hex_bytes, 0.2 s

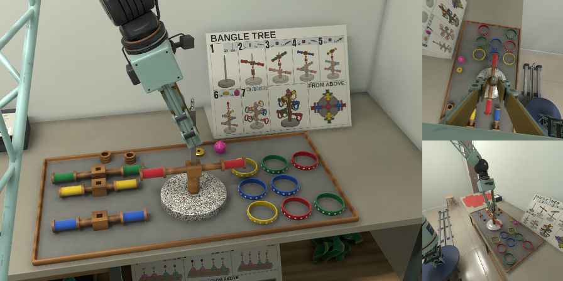R -40 638 943, 34 94 7, 19 0 -98, 28. Camera 1642, 1 57 82, 100 -1 0

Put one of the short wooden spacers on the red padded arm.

7817FC9637FF7ED806E5B
